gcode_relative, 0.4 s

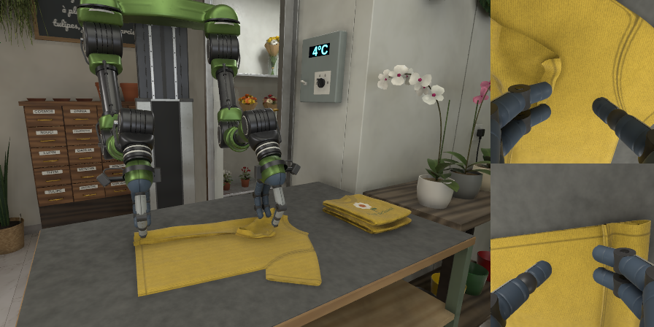R 632 -139 879, 0 0 -100, -100 2 0, 38, tips 0 -28 145, 12 27 147, -12 27 146. L 683 159 879, 0 0 -100, 100 5 0, 38, tips 0 28 145, 12 -27 146, -12 -27 146. Base. Camera 1301 -146 1166, -91 35 -22, 36 93 1

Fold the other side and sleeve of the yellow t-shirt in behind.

T1 G91 G1 X1.0 Y0.0 Z3.2 A0.0 B0.0 C0.0 S38.8
T2 G91 G1 X-0.2 Y-0.2 Z0.3 A0.0 B0.0 C0.0 S38.0
